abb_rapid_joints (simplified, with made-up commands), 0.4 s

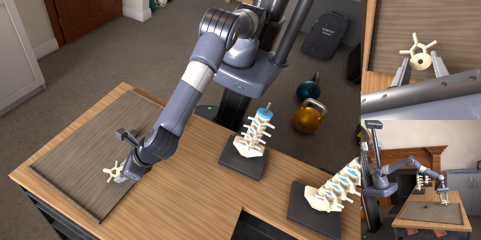R joints -8 78 39 -37 58 -89, 742 -19 47, 23 -48 -85, -90 -44 0, 41. Torso joints 461. Base. Camera 988 310 716, -59 -35 -73, -59 80 9
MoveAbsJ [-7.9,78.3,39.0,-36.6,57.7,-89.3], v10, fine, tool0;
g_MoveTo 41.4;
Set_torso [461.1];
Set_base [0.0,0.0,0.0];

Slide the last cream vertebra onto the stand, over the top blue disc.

MoveAbsJ [-12.6,63.4,57.2,-38.0,53.0,-90.3], v300, fine, tool0;
g_MoveTo 31.9;
Set_base [-0.2,0.2,0.0];
